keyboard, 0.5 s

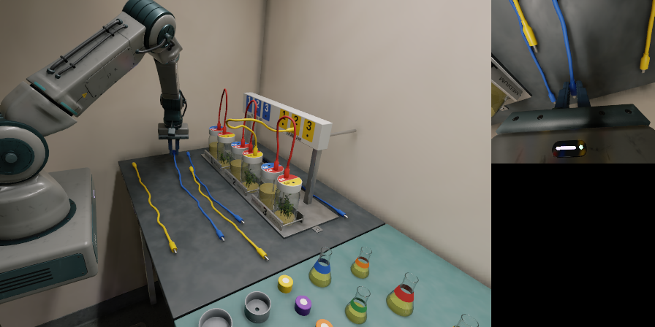R -264 444 1000, -8 98 20, -96 -2 -26, 12. Base. Camera 495, 3 43 90, 100 -6 0

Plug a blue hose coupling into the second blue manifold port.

> d79 r69 s42 k2 e23 j3 x12
